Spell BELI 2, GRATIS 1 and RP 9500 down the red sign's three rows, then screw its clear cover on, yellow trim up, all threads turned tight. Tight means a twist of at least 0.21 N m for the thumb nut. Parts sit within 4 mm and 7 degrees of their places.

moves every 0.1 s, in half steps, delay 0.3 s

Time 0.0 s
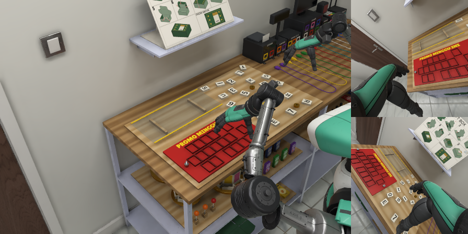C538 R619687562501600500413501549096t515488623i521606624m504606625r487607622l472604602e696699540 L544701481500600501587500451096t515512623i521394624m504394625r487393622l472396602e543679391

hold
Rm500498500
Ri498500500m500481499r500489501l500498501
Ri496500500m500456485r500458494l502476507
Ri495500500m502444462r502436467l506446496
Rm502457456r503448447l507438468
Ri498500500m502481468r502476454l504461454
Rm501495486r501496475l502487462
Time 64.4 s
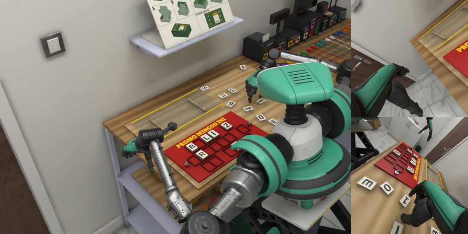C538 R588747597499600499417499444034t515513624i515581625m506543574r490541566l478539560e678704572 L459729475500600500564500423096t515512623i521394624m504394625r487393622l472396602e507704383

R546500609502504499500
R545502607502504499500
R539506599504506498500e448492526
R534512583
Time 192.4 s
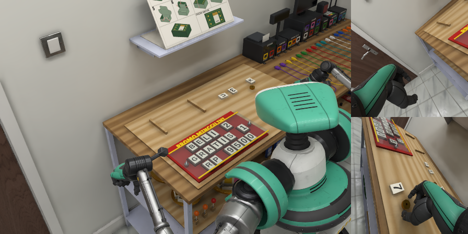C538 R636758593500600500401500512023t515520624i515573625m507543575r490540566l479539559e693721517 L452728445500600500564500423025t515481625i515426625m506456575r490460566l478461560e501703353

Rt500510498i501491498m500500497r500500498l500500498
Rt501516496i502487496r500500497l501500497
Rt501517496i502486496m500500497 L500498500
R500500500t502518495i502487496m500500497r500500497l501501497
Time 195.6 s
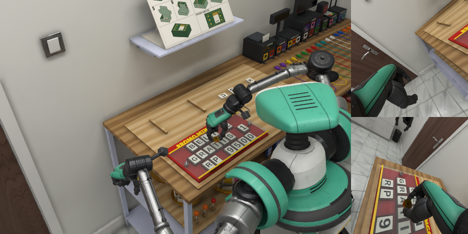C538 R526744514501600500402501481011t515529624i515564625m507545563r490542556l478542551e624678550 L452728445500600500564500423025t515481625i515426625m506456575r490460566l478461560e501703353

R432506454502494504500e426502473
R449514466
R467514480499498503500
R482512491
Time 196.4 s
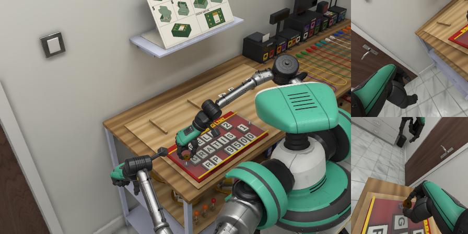C538 R501748496500600500404500474011t515528624i515564625m507545563r490542556l478542551e598679542 L452728445500600500564500423025t515481625i515426625m506456575r490460566l478461560e501703353

hold
hold
hold
R500502500
R500504500
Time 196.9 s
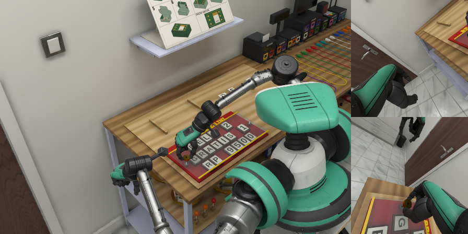C538 R501748496500600500404500474011t515528624i515564625m507545563r490542556l478542551e598679542 L452728445500600500564500423025t515481625i515426625m506456575r490460566l478461560e501703353

R500506500
R500504500
R500504500
R500504500
R500504500
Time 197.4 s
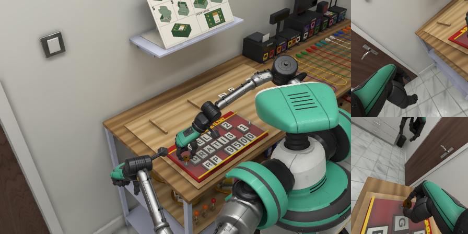C538 R501749496500600500404500474011t515528624i515564625m507545563r490542556l478542551e597680542 L452728445500600500564500423025t515481625i515426625m506456575r490460566l478461560e501703353

R502504499
R502504499
R500506500
R500506500
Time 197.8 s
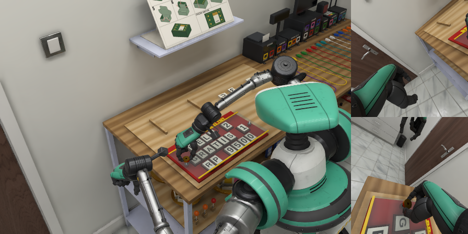C538 R501750497500600500404500474011t515528624i515564625m507545563r490542556l478542551e597680542 L452728445500600500564500423025t515481625i515426625m506456575r490460566l478461560e501703353

R500508500
R500506500
R500504500
R500502500
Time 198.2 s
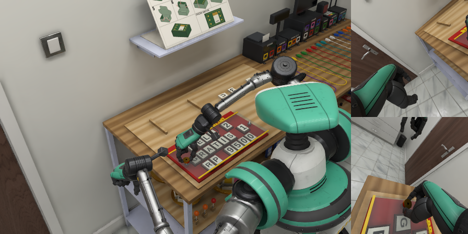C538 R501752496500600500404500474011t515528624i515564625m507545563r490542556l478542551e597681542 L452728445500600500564500423025t515481625i515426625m506456575r490460566l478461560e501703353

hold
R502500499
hold
hold
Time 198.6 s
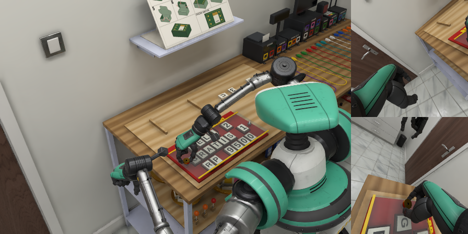C538 R501753496500600500404499474011t515528624i515564625m507545563r490542556l478542551e597681542 L452728445500600500564500423025t515481625i515426625m506456575r490460566l478461560e501703353

R500500500500512500500
R500500500500528500500e493468481
R502498499500550500500
R501500497501570497500
R499500498499590498500
R501500497500604500500e450464435
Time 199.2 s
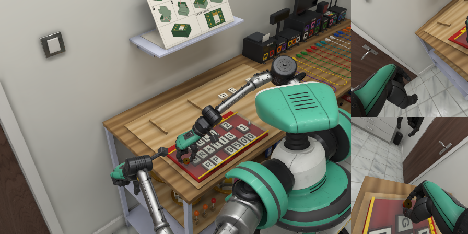C538 R501753497500600500401500488011t515528624i516564625m507545563r490542556l478542551e595675539 L452728445500600500564500423025t515481625i515426625m506456575r490460566l478461560e501703353

R501500497500610500500e439486436
R499500498502610499500e431534457
R501502497500604500500e431576479
R502502499499596498500t503513497i502488497e435592484 Le500502500
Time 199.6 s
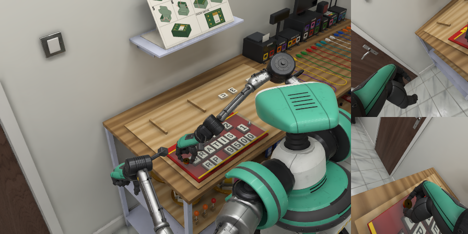C538 R501753497500600500415500553011t514529624i515564625m507545563r490542556l478542551e586669527 L452728445500600500564500423025t515481625i515426625m506456575r490460566l478461560e501703353

R502502499499576498500t502505499i501495499e450582483
R502502499501554497500t501500500i500501500e465568486
R502502499501530497500t500499500e481546493
R502504499499512498500t500498500i499502500
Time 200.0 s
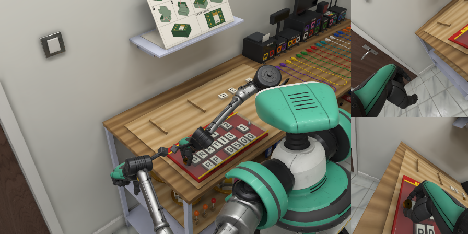C538 R501752497499600500465500594011t514528624i516564625m507545563r490542556l478542551e575681524 L452728445500600500564500423025t515481625i515426625m506456575r490460566l478461560e501703353

Rt500497500i500502500e499512503
R502500499t501495500i500505500m500500501r500500501l500500501
R502492499t501493500i500508500m500499505r500500503
R501482502m500499506r500499503l501498505
